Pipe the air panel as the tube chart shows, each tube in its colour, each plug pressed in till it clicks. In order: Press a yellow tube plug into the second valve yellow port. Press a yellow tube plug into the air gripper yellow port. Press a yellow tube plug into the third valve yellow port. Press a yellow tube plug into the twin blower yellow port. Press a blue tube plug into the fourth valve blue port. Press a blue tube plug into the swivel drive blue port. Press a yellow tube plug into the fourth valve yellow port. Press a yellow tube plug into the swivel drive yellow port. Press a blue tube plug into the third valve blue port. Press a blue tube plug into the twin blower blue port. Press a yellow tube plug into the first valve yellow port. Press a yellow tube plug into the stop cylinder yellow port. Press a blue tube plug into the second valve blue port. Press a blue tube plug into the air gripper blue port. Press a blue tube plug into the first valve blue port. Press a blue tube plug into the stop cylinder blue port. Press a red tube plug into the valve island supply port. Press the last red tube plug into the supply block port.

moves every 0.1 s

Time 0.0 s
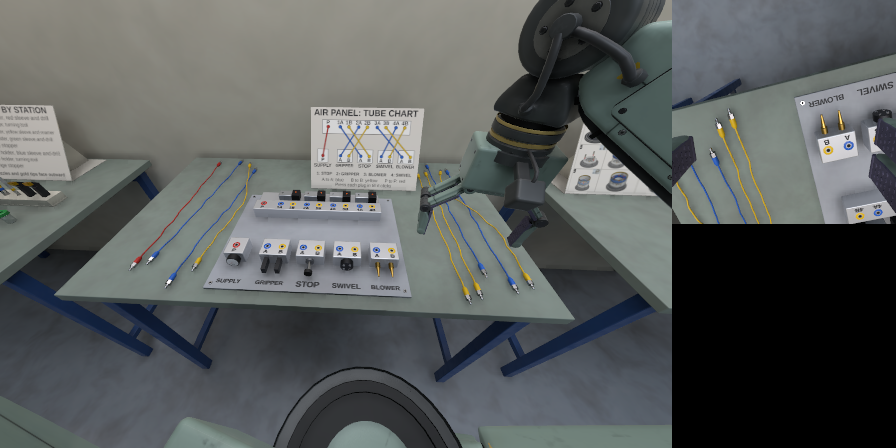C543 R551563311500600500405500530120e589544242

hold
B500499500
B500497501
B501494503
B501491504
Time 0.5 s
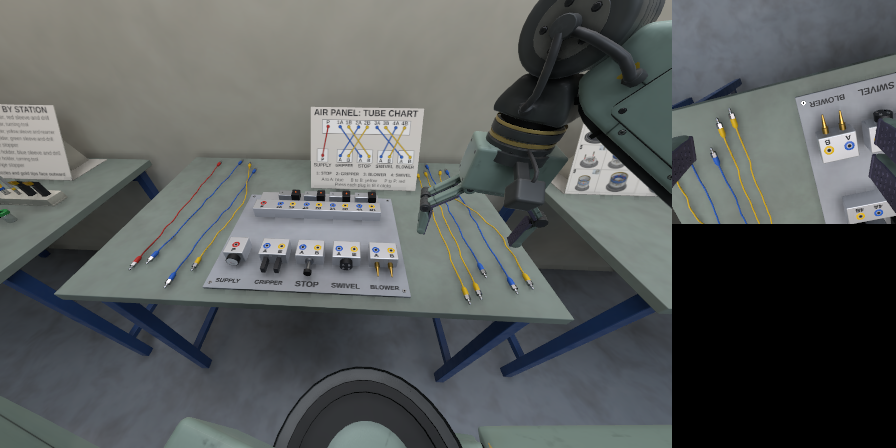C543 R551562311500600500405500530120e589544242

B502488505
B502485506
B502481507
B502478508
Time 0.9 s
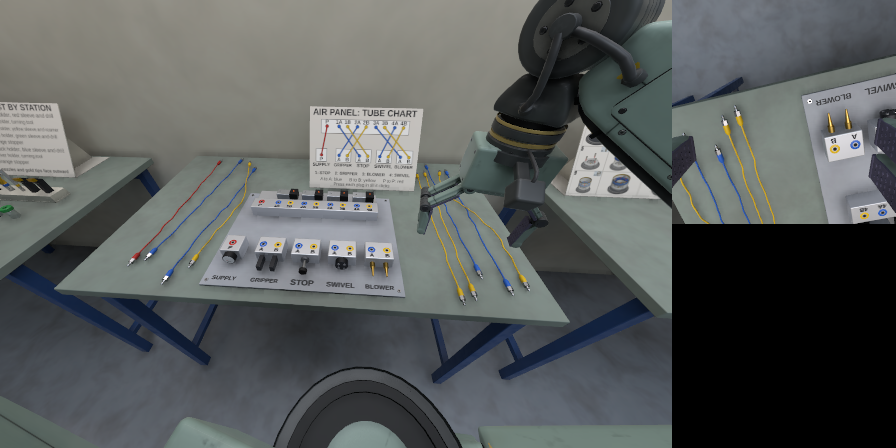C543 R551563311500600500405500530120e590544242

B503476509
B503474511
B504471512
B504469513
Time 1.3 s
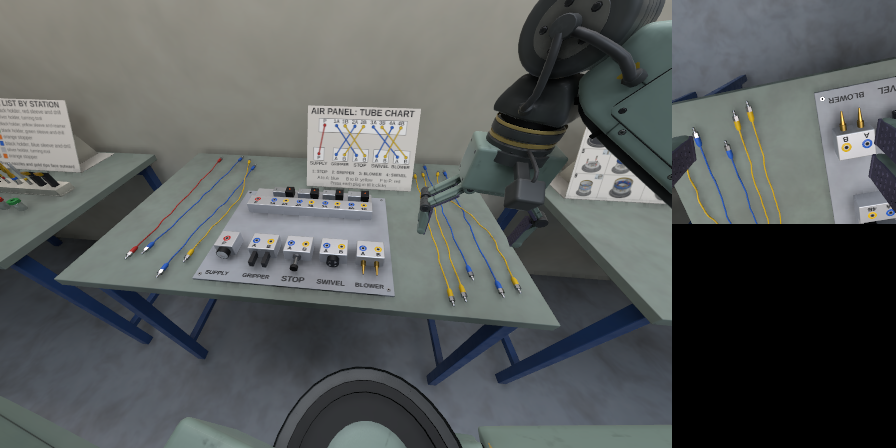C543 R551562311500600500405500530120e590544242

B504467513
B504465514
B505463515
B505461516
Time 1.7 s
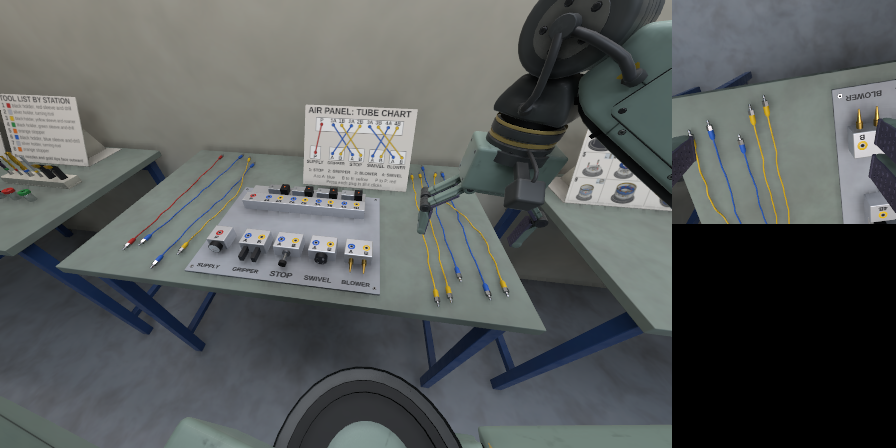C543 R551563311500600500405500530120e589544242

B505459516
B505458517
B505457517
B506456518
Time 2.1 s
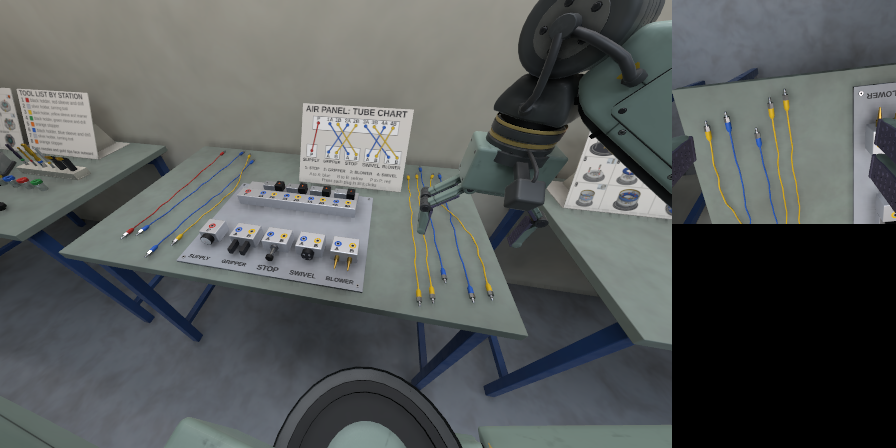C543 R551563311500600500405500530120e589544242

B506455518
B506455518
B506454518
B506454518
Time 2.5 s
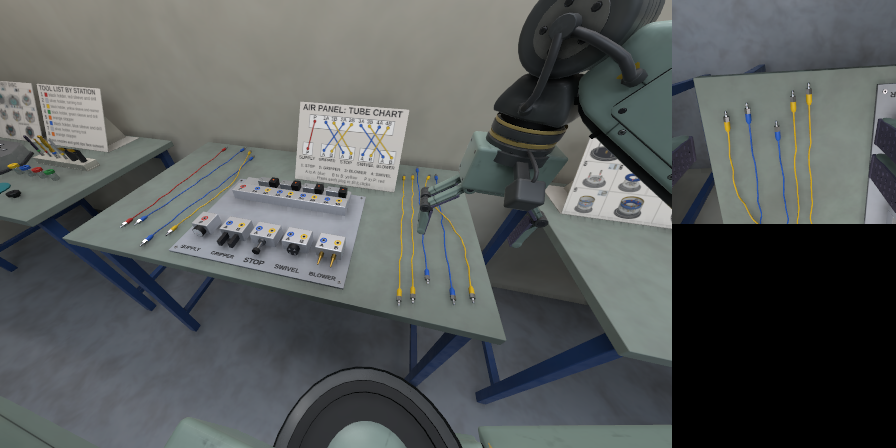C543 R551562311500600500405500530120e589544242

B506455518
B506456518
B505456518
B505455519
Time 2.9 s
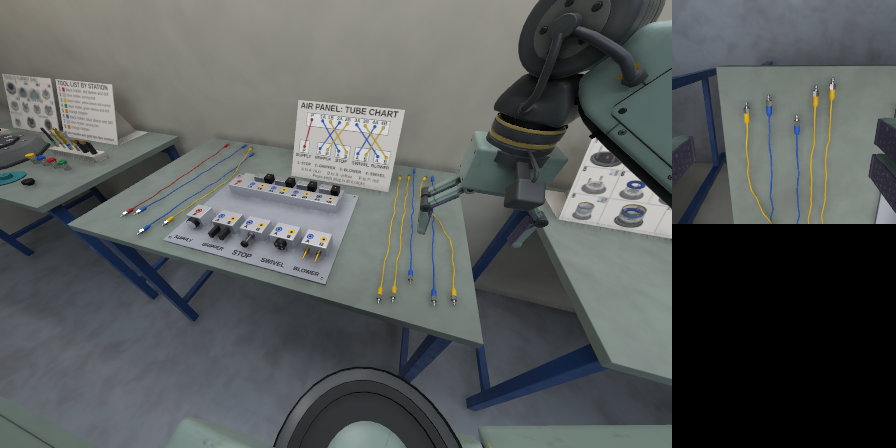C543 R551562311500600500405500530120e592544242

B506456518
B506457517
B505458516
B505460516
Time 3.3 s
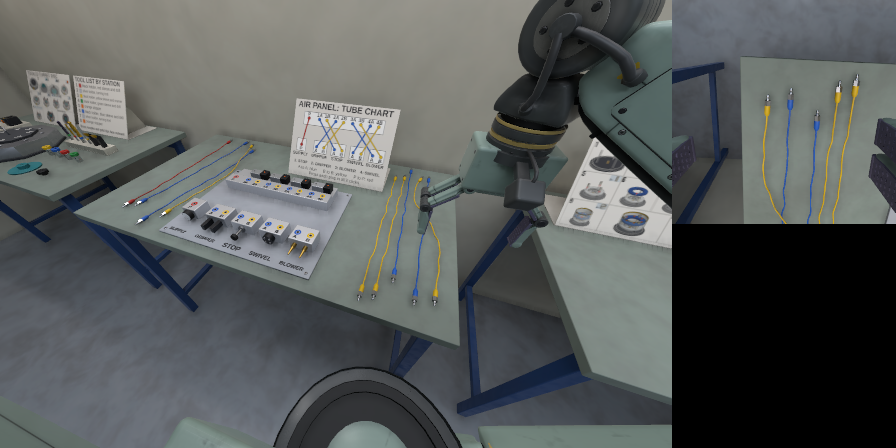C543 R551563311500600500405500530120e589544242

B505462515
B505464515
B504465514
B504468513
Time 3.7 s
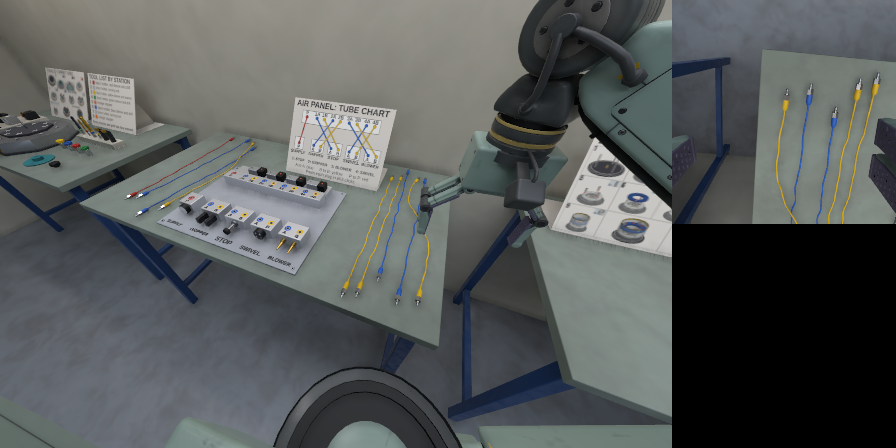C543 R551563311500600500405500530120e589544242

B503470512
B503473511
B503474510
B503477509
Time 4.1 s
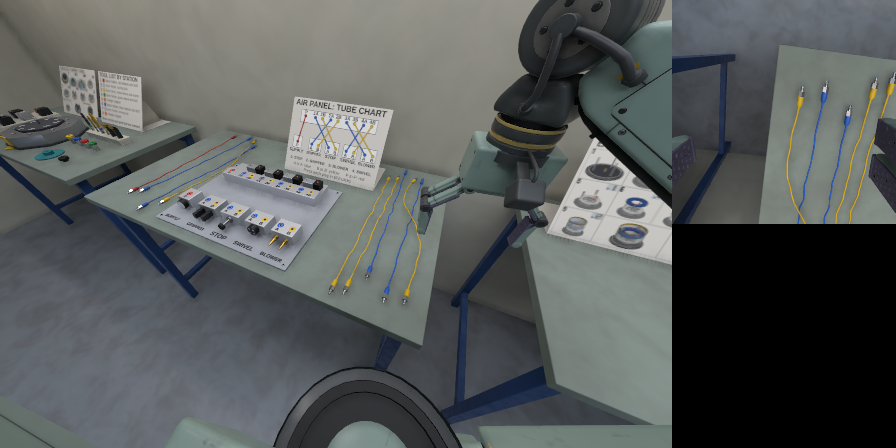C543 R551563311500600500405500530120e589544242

B502480508
B502484507
B502486506
B501489504
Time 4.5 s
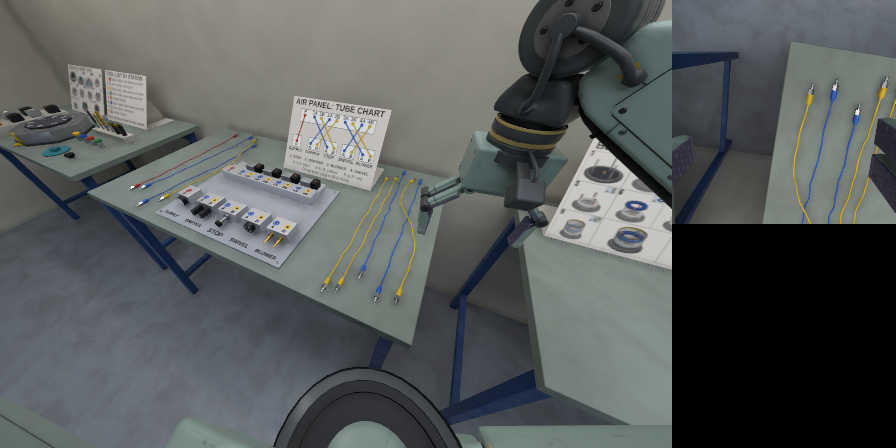C543 R551563311500600500405500530120e589544242

B501492503
B501495502
hold
hold
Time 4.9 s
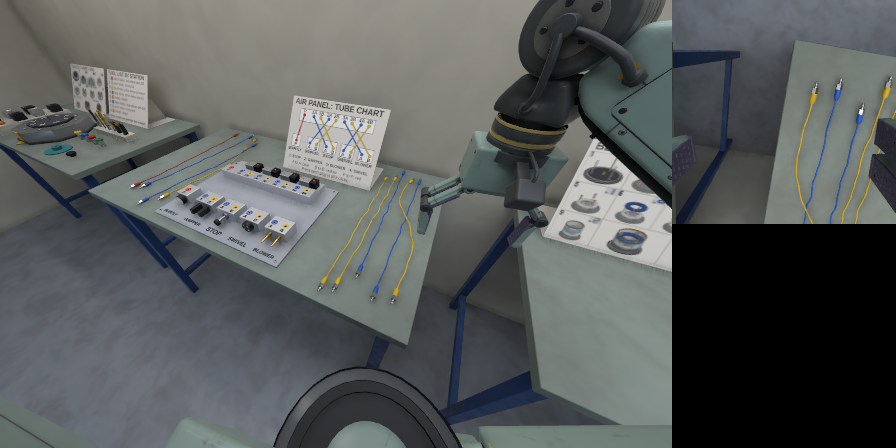C543 R551563311500600500405500530120e589544242

hold
hold
R499501500
R497503500499499502500
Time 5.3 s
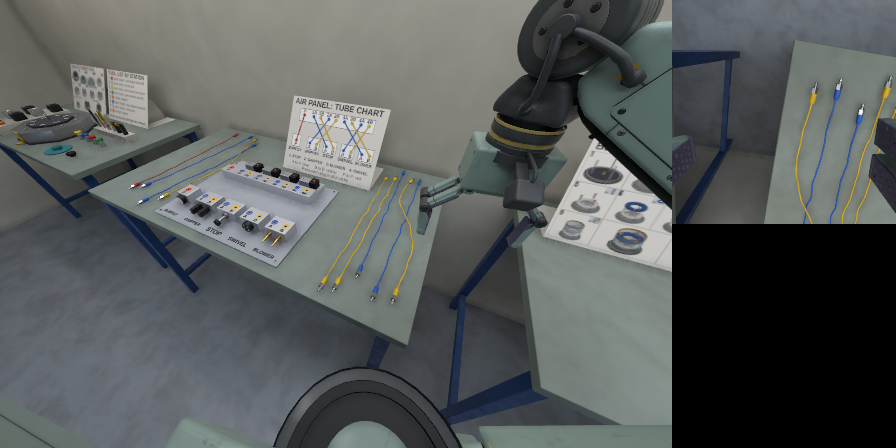C543 R550563311500600500405500530120e589544242

R493505499498499504500e501502500
R490508499497498506500e501502499
R487510498497498509500e501503499
R483511497496498511500e502506499
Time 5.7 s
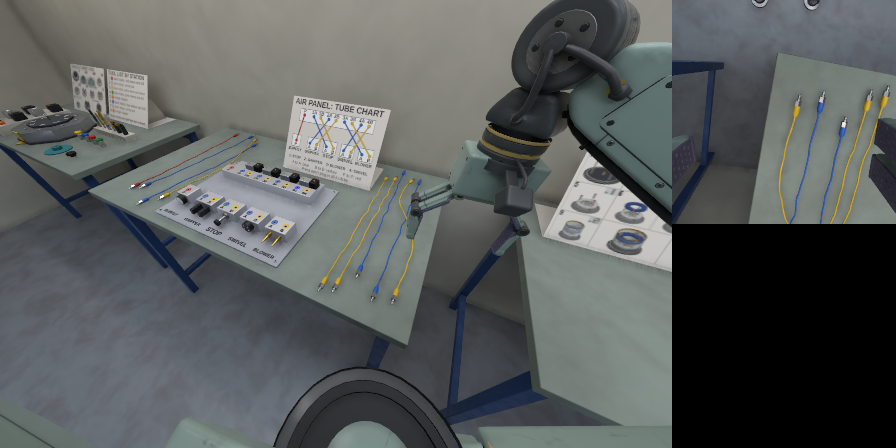C543 R546567311489599495404491527120e590546242

R478513496495497513500e502506500
R474513495494497516500e503508500
R471512494493498518500e503509500
R468511492491498521500e504511499
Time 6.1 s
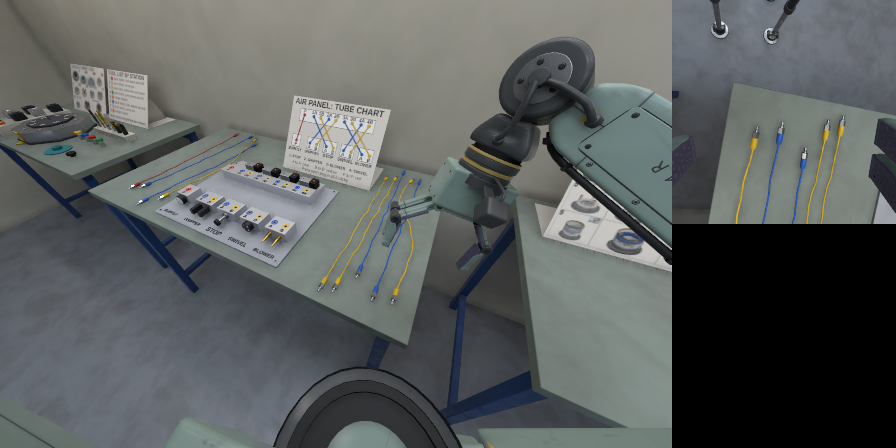C543 R534572308466593485408471526120e591548242

R466508492491499523500e503511501
R463504492490500526500e504513499
R462499492488501527500e504513500
R462493493487503529500e504514499
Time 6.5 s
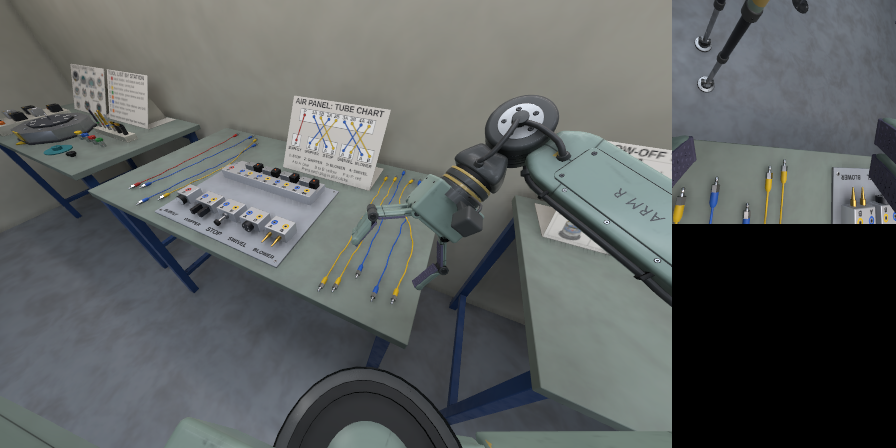C543 R518573305435571471424444533120e592553242

R463488496485505531500e504516498
R465482500483507532500e504517499
R470477505482509532500e504518498
R476473512480512533500e504520496
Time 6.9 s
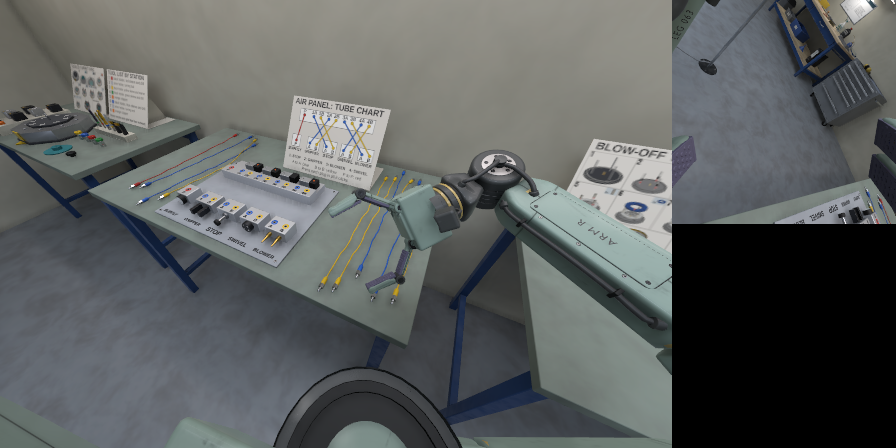C543 R504565305408525468461428557120e594560242

R483470521477514533500e503520498
R489470531475516533500e502519500
R496472543472518532500e503520499
R502475554471521530500e502521502
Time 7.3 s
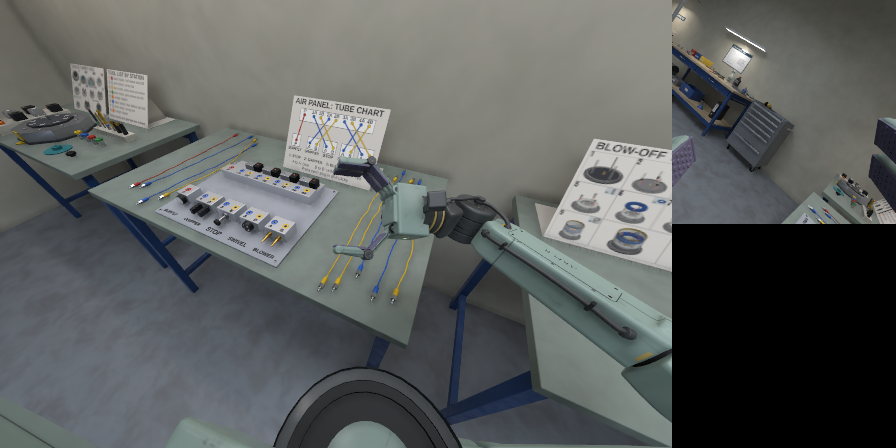C543 R500552320404472492508448585120e595567242

R505480564470522525500e502518505
R505486567471522519500e501515509
R503491563475521512500e501513510
R500492558478520507500e501511512
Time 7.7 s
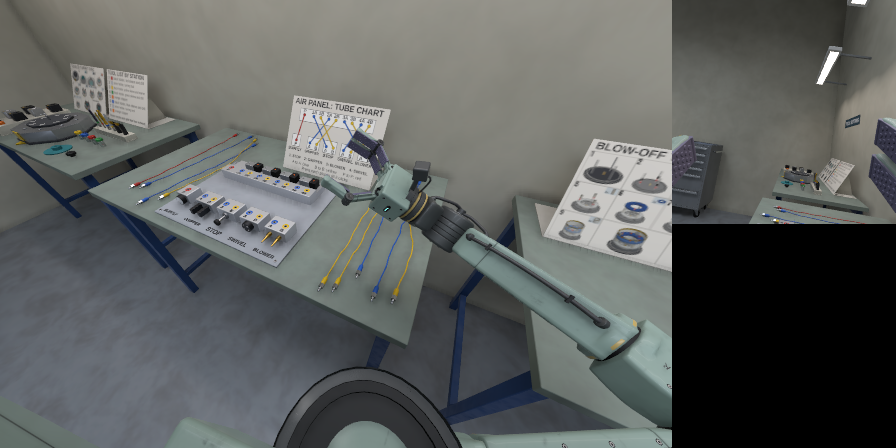C543 R501546347418455535544489589120e596574246

R497492551481518502500e500508516
R495492543483516499500e500507516
R495493537483515497500e499506517
R495496530483513496500e498506517
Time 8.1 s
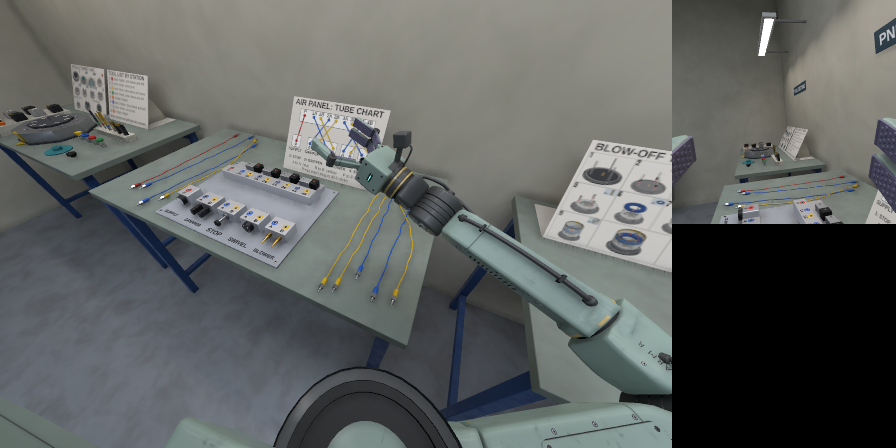C543 R499544365428469562562510578120e596576254

R495498524483511495500
R495501518483510495500e498508518
R495503512483509494500e497510521
R494508506482507493500e497510520
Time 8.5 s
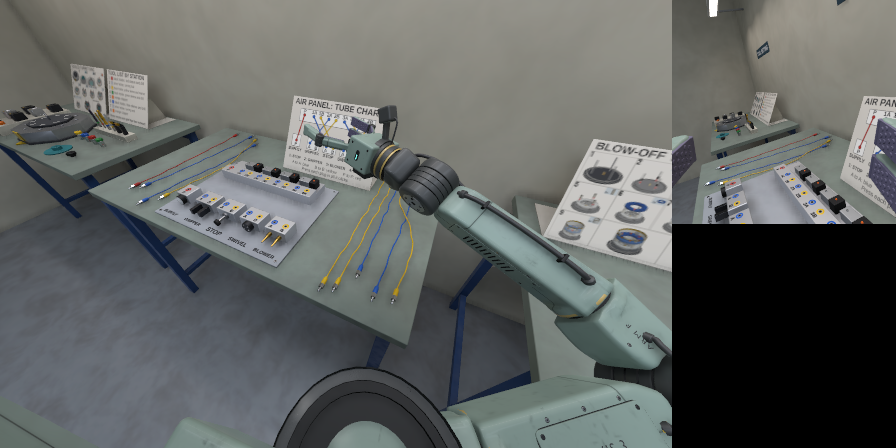C543 R497545372435492576573523565120e595577261

R494511500482505492500e496506519
R495515496482504492500e496504518
R495518493481503491500e496499518
R495523491479502492500e495497519
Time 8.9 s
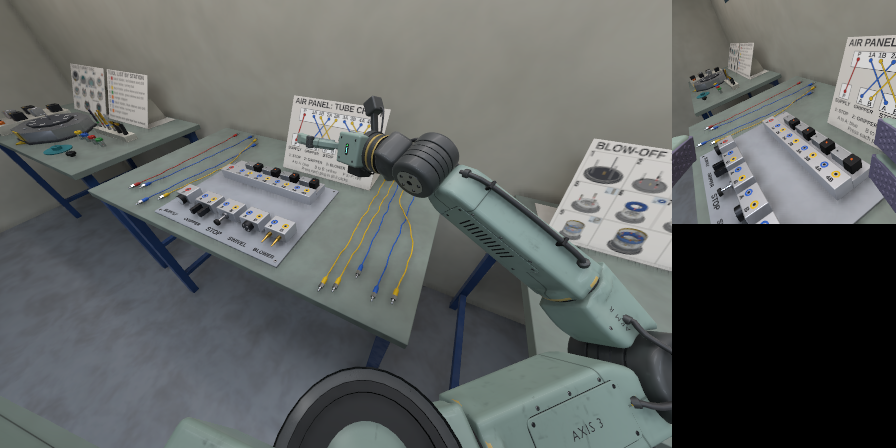C543 R494552370440521577579530553120e593579269

R496527489476501492500e495493521
R496533488473501492500e493491522
R497537488471503492500e491483523
R498539489468505492500e490480525
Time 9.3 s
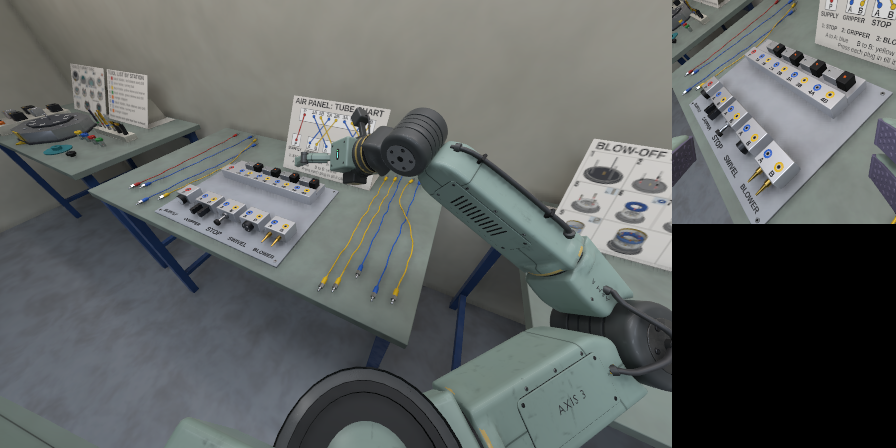C543 R493566365447557563584540536120e590575278

R500539488467507492500e488476525
R502538487466509491500e486472525
R505534487467512490500e484471525
R507529486468514489500
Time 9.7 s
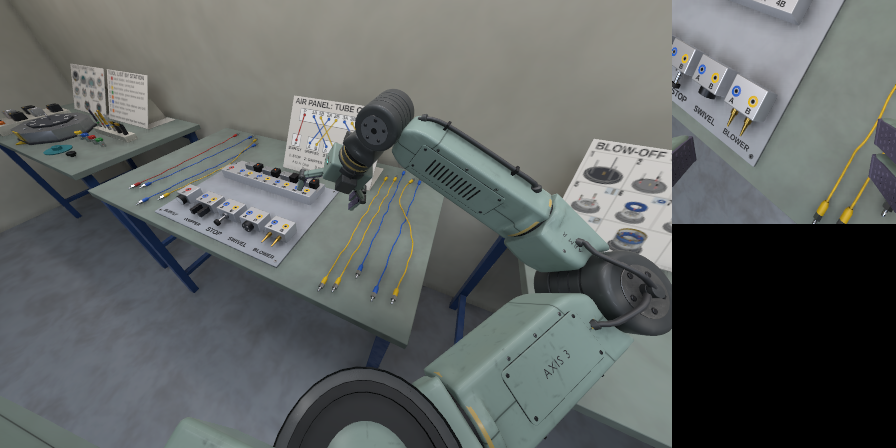C543 R494582359463587533592538502120e585565288

R509523486471515488500
R510516487475515487500
R510509488479515487500
R510505489482514488500
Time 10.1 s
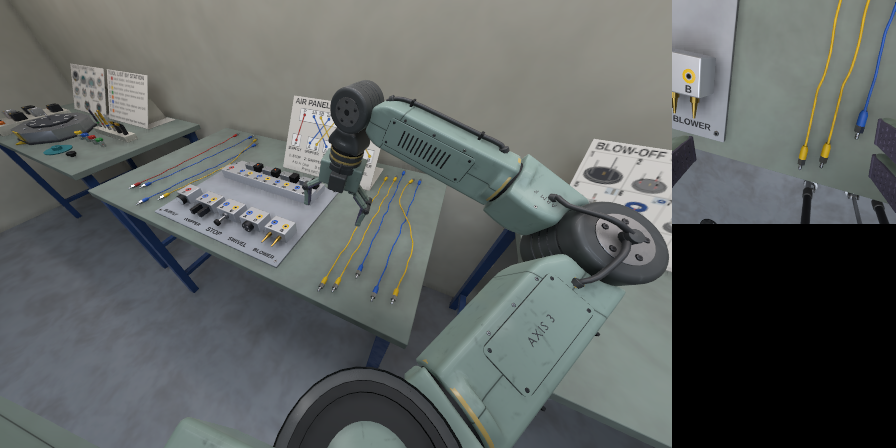C543 R499588354485599506594516471120e577553296

R509502491485512489500
R508500492488510490500
R506499494491508492500
R505498495493507494500
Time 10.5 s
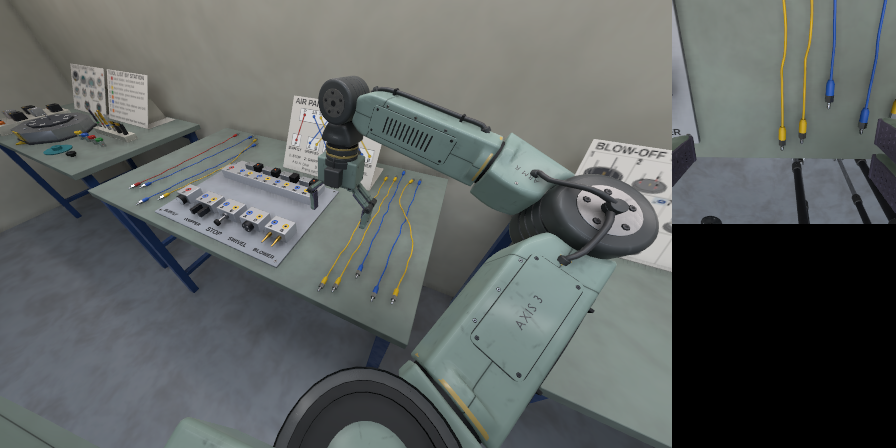C543 R502588350498599490590498456120e572546299

R503498497495505495500
R502498498
hold
R501500499500500500500
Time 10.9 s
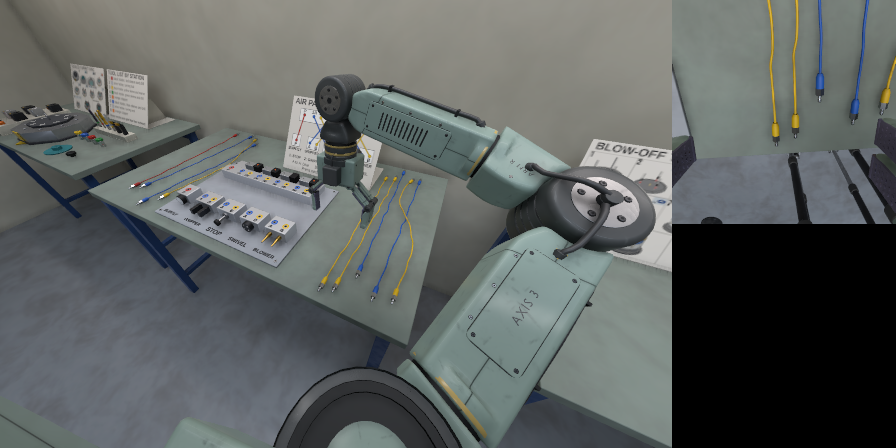C543 R503587350501599487588493453120e570544300

hold
hold
R498506497
R495513493500500500460
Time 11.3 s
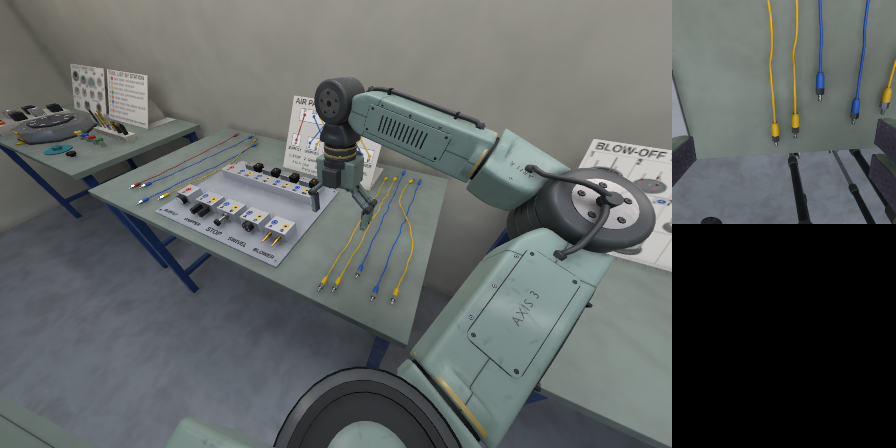C543 R502589349501599487588493453120e570545300

R492523486500500500460
R489532480500500500460
R488538477500500500460e506513499
R487539476499500500460e505512500
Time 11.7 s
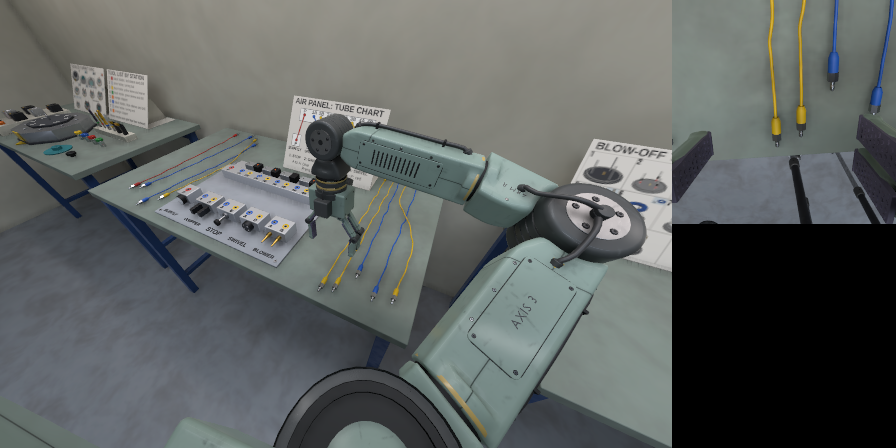C543 R497603340501599487588493453097e573550300

R490530482499500500460e503509501
R494517489500500500460
R497507495500500500460
R499502499500500500460
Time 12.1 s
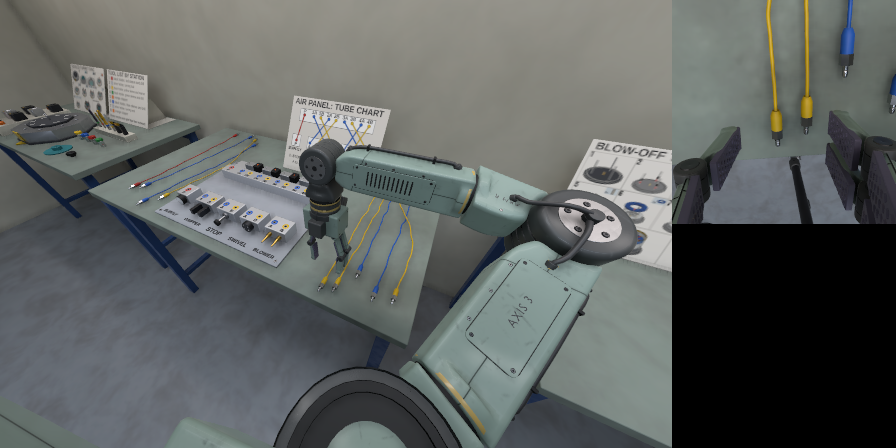C543 R495610336501599487588492453061e574553301

R500500500500500501466
R500500500500500501470
hold
hold
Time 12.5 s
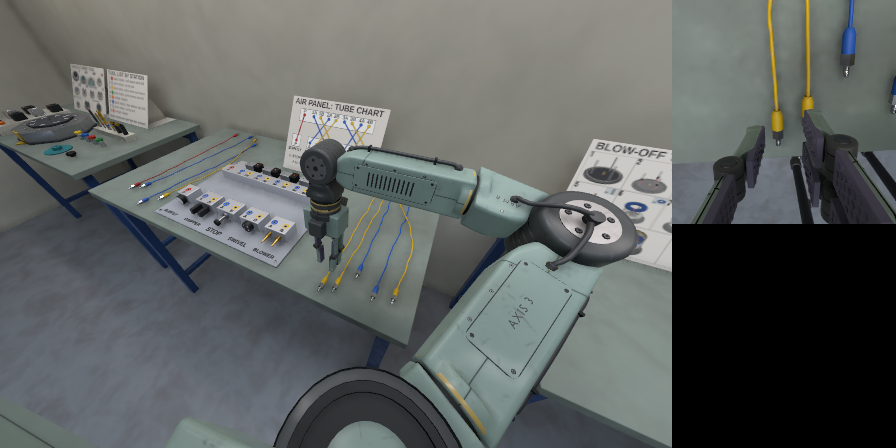C543 R495610336501599487588493453026e574553300

hold
hold
hold
R498509499500499499500
R496519497500498499500
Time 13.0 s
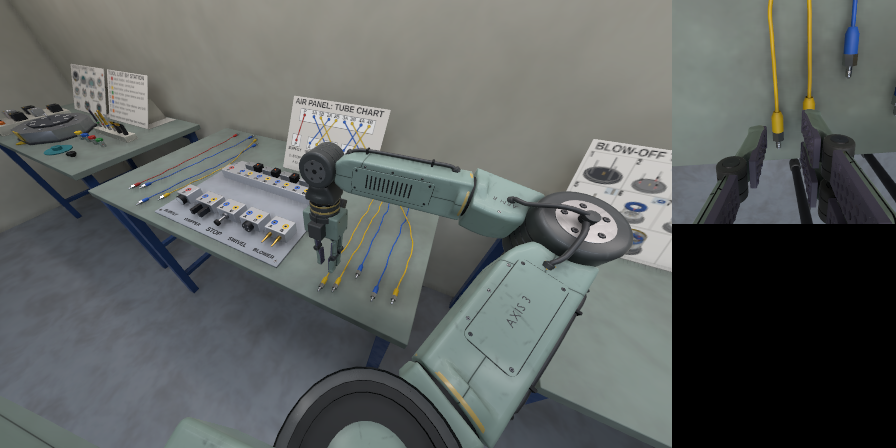C543 R494613336501599487588492454026e574554301

R496527496500497500500
R497531497e501513504
R498528498500499500500
R499520499
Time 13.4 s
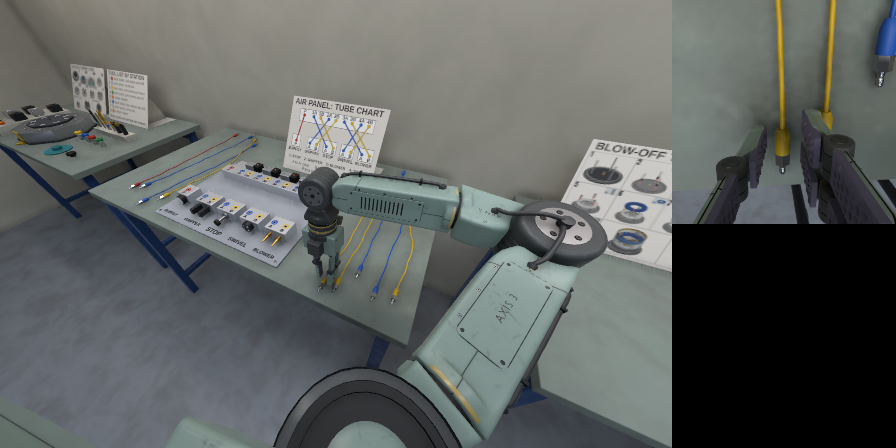C543 R493625334502599486589492456026e573559303

R500511500
R500506500
R500503500
hold
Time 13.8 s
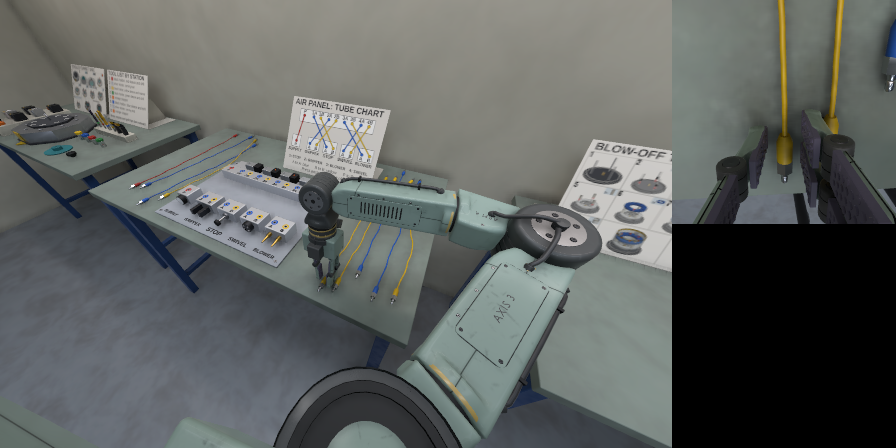C543 R493627334501599487589493456026e574561304

hold
R501503500500500500474
hold
hold
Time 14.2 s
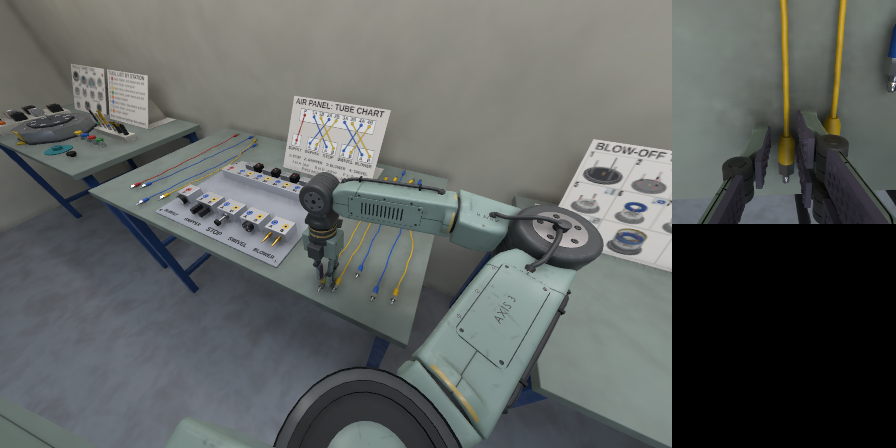C543 R493627335501599487590494456016e574561303

hold
hold
hold
hold
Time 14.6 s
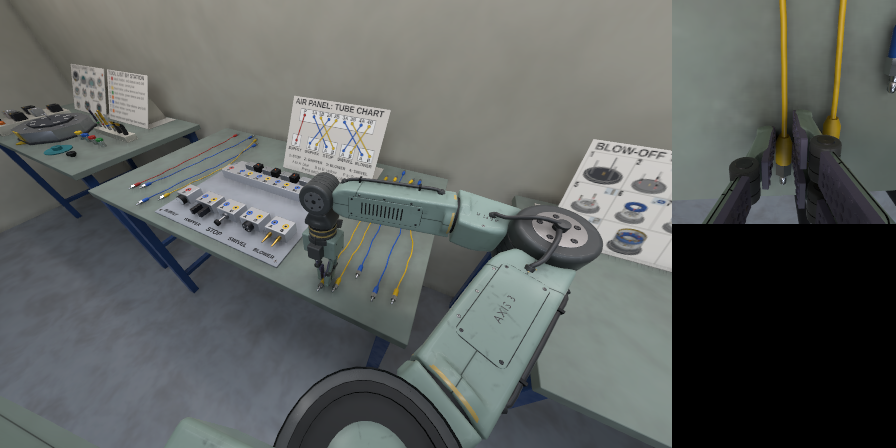C543 R493627335501599487590494456013e574561303

hold
hold
hold
R501496500
R500490501
